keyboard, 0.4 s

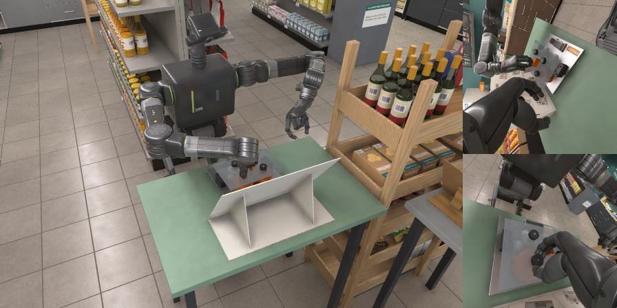R 36 893 998, 0 100 0, 6 0 100, 21, tips 14 30 123, 23 66 125, 6 65 124, -10 40 63, -21 39 57. L 266 820 1152, 26 88 -41, 91 -9 40, 45, tips 15 -17 124, 24 -76 125, 6 -77 125, -10 -40 66, -21 -39 59. Base. Camera 992, -1 63 78, 100 1 0

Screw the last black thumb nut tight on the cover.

R> a1 e47 x15 thumb 0 -3 2 middle 0 1 0 ring 0 0 -3 little 0 0 -3
